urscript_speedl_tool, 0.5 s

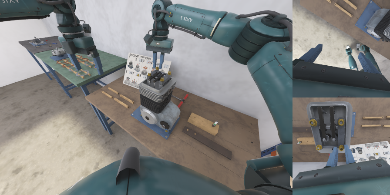R 58 219 472, 0 100 0, -91 0 42, 21. L -244 195 386, 0 100 0, 94 0 -34, 110. Base. Head -7 43. Camera 581, 0 68 73, 100 0 0

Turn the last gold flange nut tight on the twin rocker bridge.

speedl(in_tool([0.000, 0.000, -0.001, -0.01, -0.01, -1.68]), a=5) # right
rq_move(236) # right
speedl(in_tool([0.000, 0.000, 0.000, 0.00, 0.00, 0.00]), a=5) # left
rq_move(0) # left
set_base([0.000, 0.000, 0.000])
set_head([0.00, 0.00])
